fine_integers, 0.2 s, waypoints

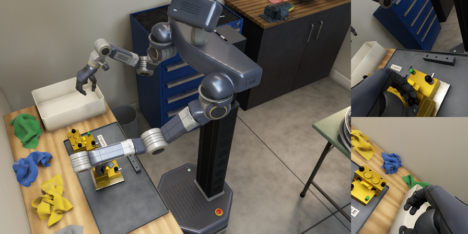R 430 -366 237, 0 0 -100, 100 0 0, 29, tips 15 25 124, 24 69 125, 6 68 125, -10 40 66, -21 39 59. L 526 36 118, 1 0 -100, 56 83 0, 10, tips 16 -33 124, 23 -57 125, 6 -58 125, -10 -42 56, -22 -42 51. Base. Camera 639 914 1272, -34 -62 -71, -88 48 0
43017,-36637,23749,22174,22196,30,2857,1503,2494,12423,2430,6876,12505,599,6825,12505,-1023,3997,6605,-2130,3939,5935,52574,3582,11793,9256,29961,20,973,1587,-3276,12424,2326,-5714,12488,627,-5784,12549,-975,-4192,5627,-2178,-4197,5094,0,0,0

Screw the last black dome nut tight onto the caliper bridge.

43002,-36698,23733,22124,22156,132,2903,1549,2411,12397,2422,6944,12460,599,6891,12512,-1031,3991,6605,-2093,3944,5938,52617,3635,11901,15615,27309,3,0,1466,-4836,11911,2195,-5089,12259,585,-4984,12208,-988,-4150,5682,-2053,-4029,5216,2,5,6
